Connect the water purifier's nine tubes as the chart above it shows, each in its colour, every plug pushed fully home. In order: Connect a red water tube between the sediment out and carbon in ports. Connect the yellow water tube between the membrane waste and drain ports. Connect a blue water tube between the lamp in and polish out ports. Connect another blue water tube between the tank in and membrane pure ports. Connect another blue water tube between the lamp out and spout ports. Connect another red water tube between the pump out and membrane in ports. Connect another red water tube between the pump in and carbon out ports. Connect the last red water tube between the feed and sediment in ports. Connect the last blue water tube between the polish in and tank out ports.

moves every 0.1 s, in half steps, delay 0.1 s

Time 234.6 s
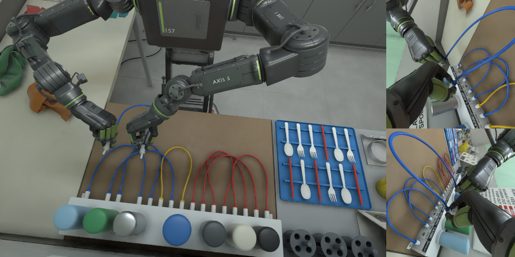C566 R435653303496578438600500493000t517542622i515564627m507543565r490541558l479538554e371630388 L465653299496578438600500494001t516464623i516441624m507455563r490457556l480462554e565588337

L506498504 B503474501
B502484500
B501493500
hold
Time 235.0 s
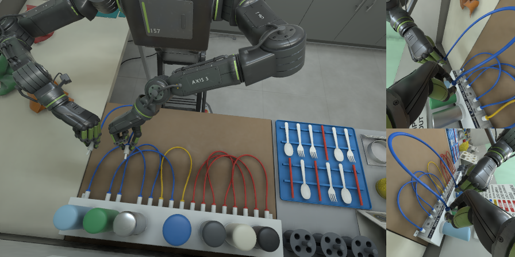C566 R426653302496578438600500493000t517542622i515564627m507543565r490541558l479538554e359630387 L455653299496578438600500494001t516464623i516441624m507455563r490457556l480462554e553588337

hold
hold
hold
hold
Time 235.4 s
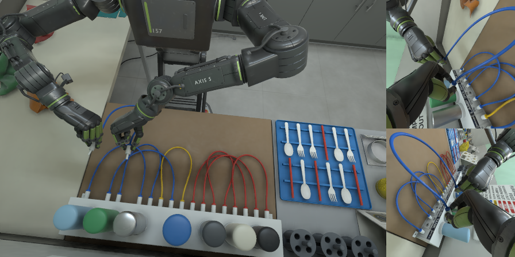C566 R427653302496578438600500493000t517542622i515564627m507543565r490541558l479538554e358630387 L457653299496578438600500494001t516464623i516441624m507455563r490457556l480462554e553588337

hold
hold
hold
hold
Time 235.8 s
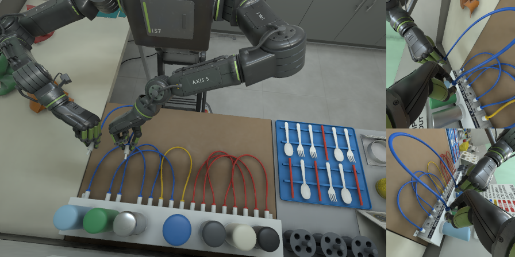C566 R426653302496578438600500493000t517542622i515564627m507543565r490541558l479538554e358630387 L456653299496578438600500494001t516464623i516441624m507455563r490457556l480462554e552588337

hold
R499508485 L499508485
R496520464 L496520464
R498536444 L494536445
